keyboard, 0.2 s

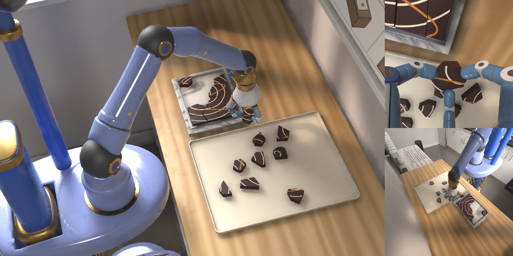R 67 1526 1308, 6 100 4, 100 -6 1, 38, tips 0 -27 133, 23 14 132, -24 15 133. Base. Camera 2428, -6 77 64, 100 8 0

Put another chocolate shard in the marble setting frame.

> a45 w33 q6 x15 index -1 0 0
